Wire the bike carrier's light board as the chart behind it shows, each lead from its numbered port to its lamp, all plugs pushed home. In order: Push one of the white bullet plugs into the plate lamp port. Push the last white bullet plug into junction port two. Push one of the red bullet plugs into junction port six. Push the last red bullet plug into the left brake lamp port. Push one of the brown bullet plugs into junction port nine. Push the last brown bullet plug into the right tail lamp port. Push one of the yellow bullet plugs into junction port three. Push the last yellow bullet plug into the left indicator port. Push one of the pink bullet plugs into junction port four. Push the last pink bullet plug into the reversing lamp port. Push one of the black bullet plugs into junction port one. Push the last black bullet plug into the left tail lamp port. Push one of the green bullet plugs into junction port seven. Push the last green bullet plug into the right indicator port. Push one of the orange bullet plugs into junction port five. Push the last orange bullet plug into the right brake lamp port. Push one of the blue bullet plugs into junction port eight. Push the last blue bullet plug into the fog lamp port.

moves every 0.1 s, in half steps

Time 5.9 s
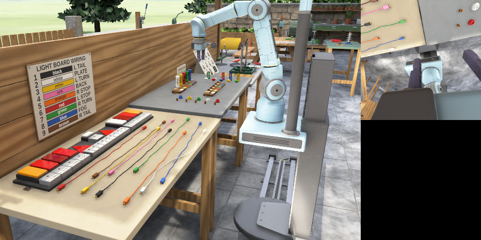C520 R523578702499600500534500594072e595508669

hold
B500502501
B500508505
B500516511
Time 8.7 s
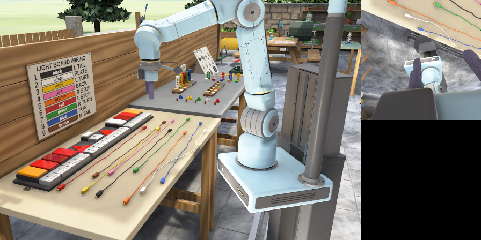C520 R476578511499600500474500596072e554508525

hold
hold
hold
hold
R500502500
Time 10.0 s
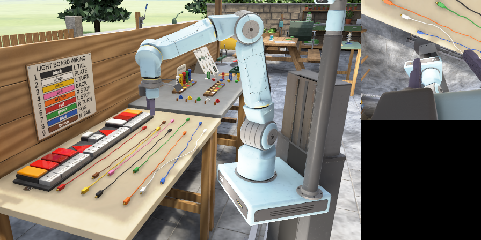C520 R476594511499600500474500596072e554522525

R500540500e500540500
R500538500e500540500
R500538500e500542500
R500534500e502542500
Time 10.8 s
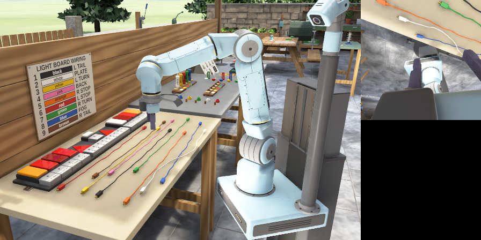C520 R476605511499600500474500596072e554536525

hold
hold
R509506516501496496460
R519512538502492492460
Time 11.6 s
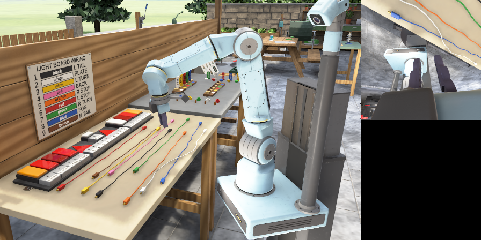C520 R487612534515599507456500590022e556535530

R557530615512474478500
R557530617513472476500
R555530615514472478500
R555532615516472481500
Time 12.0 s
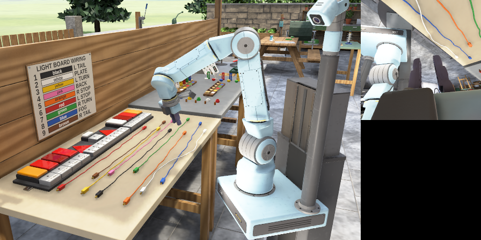C520 R499619559527594521439500579022e556535534

R557530617516472481500
R554530619518472481500
R554530621520472481500
R552530618520472481500
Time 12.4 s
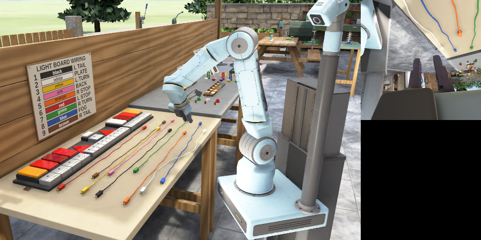C520 R510625585534586539424500565022e554535536

R551530616522474484500
R552534618521472486500e459510502
R549538616523472488500
R544544608523472488500
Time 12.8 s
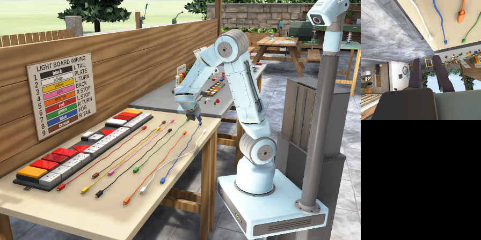C520 R521633610533574558413500549022e545538537

R534552588520476492500
R525558568518480493500
R515554546515484497500
R509548528509490498500
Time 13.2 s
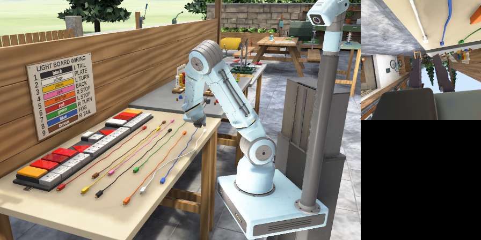C520 R526645624528565570407500536022e523548537

R504534513504494499500
R501516506
hold
hold
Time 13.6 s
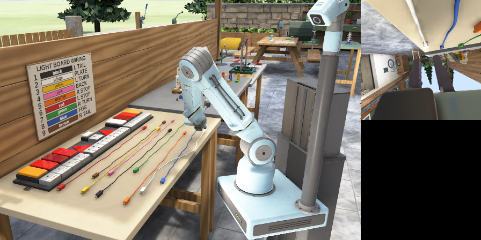C520 R527649625527564572406500535022e514553536

hold
R502508511
R506514524
R510520534
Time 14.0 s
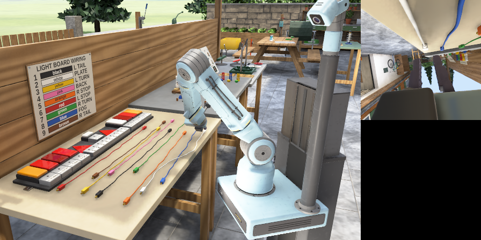C520 R527651629527564572406500535022e511555538

R513524539
R513528537
R510528531
R508518520
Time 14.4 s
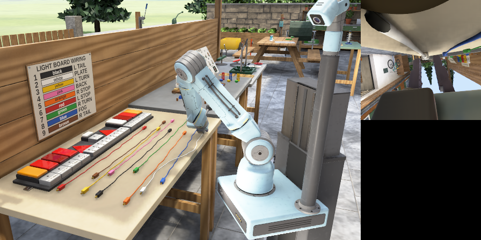C520 R530656636527564572406500535022e509558550

R504510513500500502478
R499504506
R495502503500500500500
R496500501
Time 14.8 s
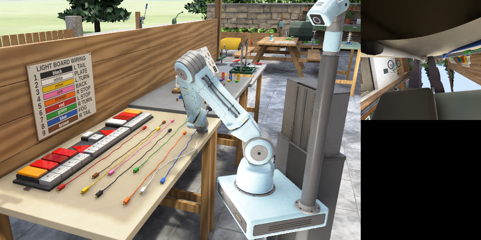C520 R530657637527564572406500535012e509559553

hold
hold
hold
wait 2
R498486498498504500500
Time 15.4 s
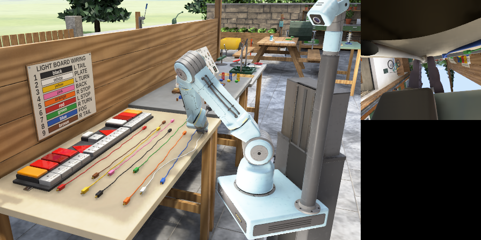C520 R530657637527565571406500535012e509559553

R496470497496506501500
R488468500497504504500e494500460
R485476501497504506500e527476495
R489486496493506503500e548462516
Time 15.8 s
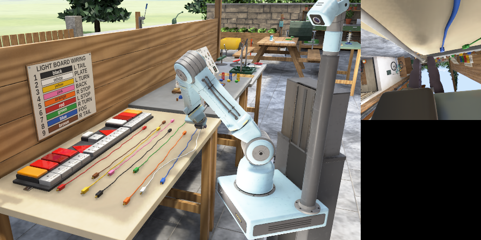C520 R527651637528567568408499539012e509558546

R489486494493506503500e553462523
R491486494493506503500
R491484496493506503500
R489484496493506503500
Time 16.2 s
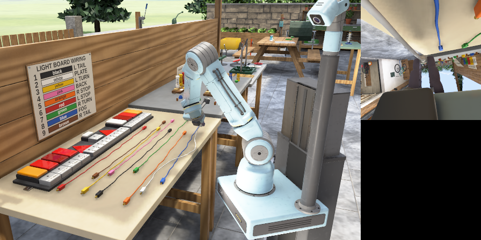C520 R525648636530571564410499543012e520550551

R489484496493506503500
R489486496495506503500
R471480490491514506500
R438470482482524511500
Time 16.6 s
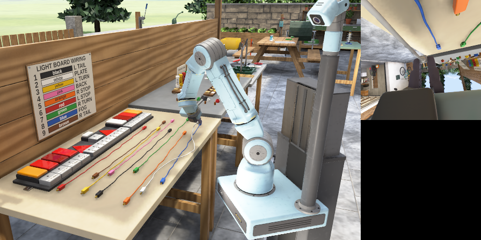C520 R520643634532576556414499551012e527547553

R414464473474532517500
R397466465471534523500
R391470464471536525500
R388474466473536525500
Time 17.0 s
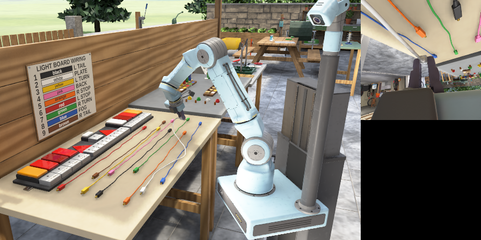C520 R498636626529591530430499572012e529546558

R388476466474536528500
R385476465478538530500
R386480467482536531500
R382484469483536533500
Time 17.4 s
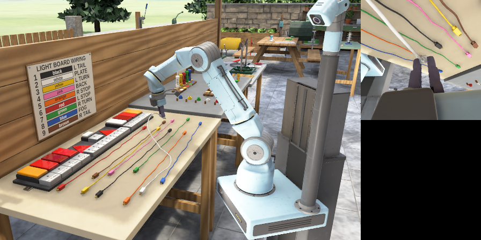C520 R473630618513599508452499588012e523551562

R381486471485538534500
R379488470487538534500
R379490470489538537500
R379494470493538537500
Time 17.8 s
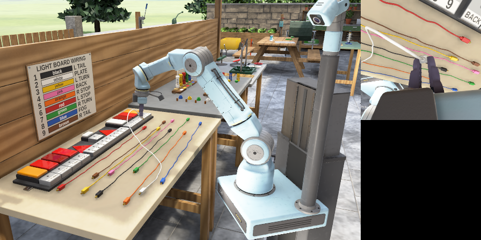C520 R447627611487599497478500598012e516556564

R379498472495538538500
R381500475499538536500
R380502477501538537500
R380506477503538537500
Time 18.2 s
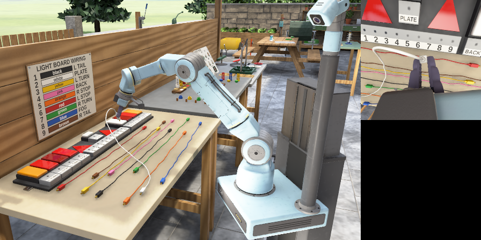C520 R421626604461592502505500600012e509561561

R384512479507538538500
R389524482509538536500
R405536487508532530500
R427550496508524522500
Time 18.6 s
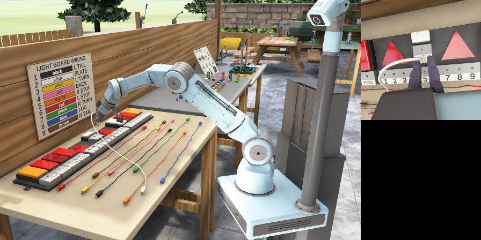C520 R399632600442580517529501596012e499569554

R453552501507516516500
R477542504
R493524505
R499510504
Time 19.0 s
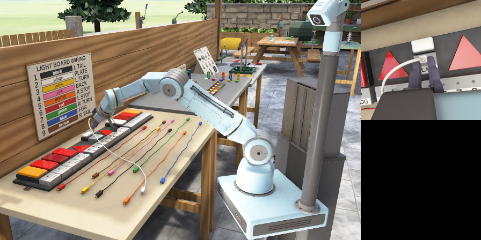C520 R394639601439577521534500594012e494576553

hold
hold
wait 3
R502510498
R503520496
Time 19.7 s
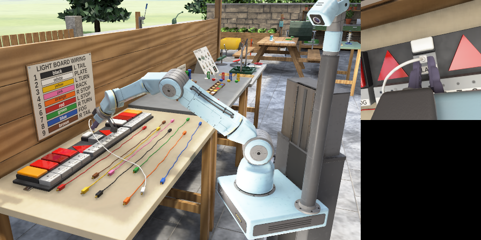C520 R394640600439577522534500594012e493576553

R503522496
R502520498502500502500
R500522500
R500524500
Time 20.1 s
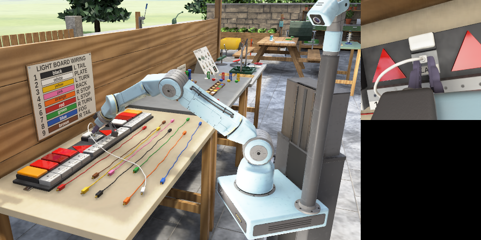C520 R395644600438576522534500594012e493576554

R500530500
R500538500
R500528500
hold
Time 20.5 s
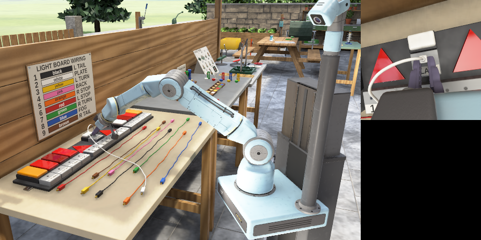C520 R395647600437574523534500594012e493577554

R500512500
R500502500
R500500500
hold
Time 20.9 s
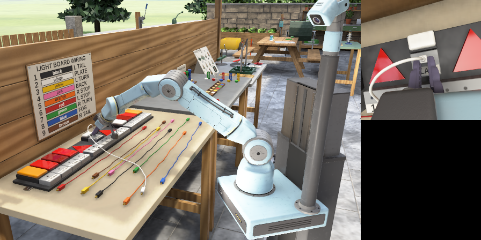C520 R395647600438576522534500594012e493577554

hold
R500500500500500498510
R500500500500500498507
hold
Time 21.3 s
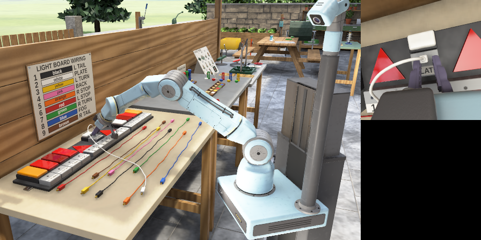C520 R395647600439576522534500594019e493577554

hold
R500496498
R503492494
R508486491
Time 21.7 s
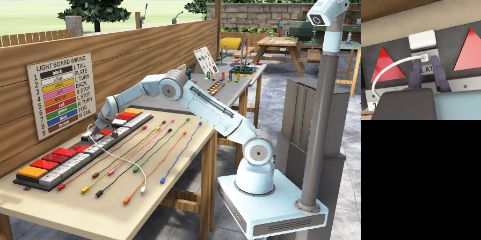C520 R395645599439576522534500594019e493577553

R514480492
R522464494498502498500
R533442490497506493500
R540428481493514484503
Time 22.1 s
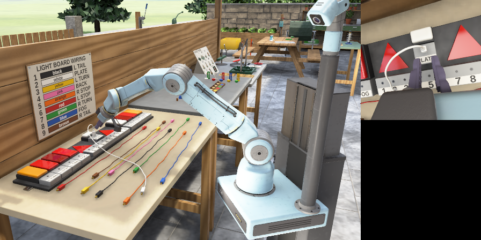C520 R401636597442578523537500593019e497571550

R546422472487522475500
R555430458484530468500
R563452439480532466500
R567474419478534465500
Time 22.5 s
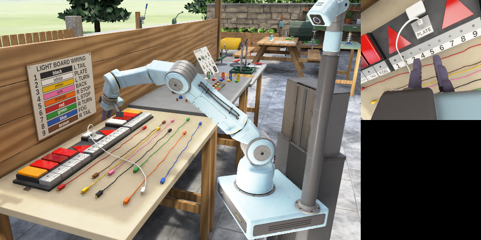C520 R414623586467592521556501583022e500566538

R568494411476534467500e510490447
R569508406472534468500e511492453
R568514401469534470500
R566516403469534471500
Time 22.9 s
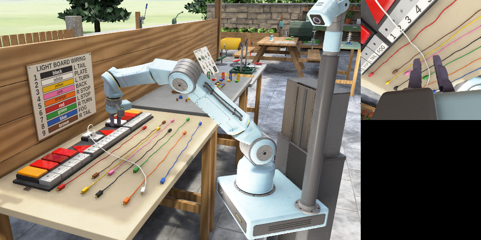C520 R429625567493599507575501566022e504563528

R566518401467534473500
R567518399466534475500
R565516399464534477500
R563518396461534480500
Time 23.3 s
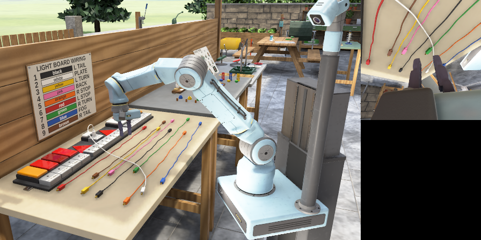C520 R443628545509598481590501544022e509558523

R561518398461534482500
R560518400460534484500e532478480
R558518399460534488500
R556522401459534492500
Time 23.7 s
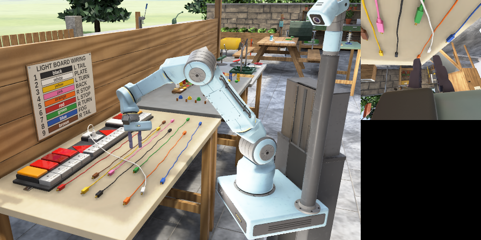C520 R456632524509587451598501520022e517553519

R554530403458534494500
R544542413460532496500
R533556427464530499500
R518560449472524499500
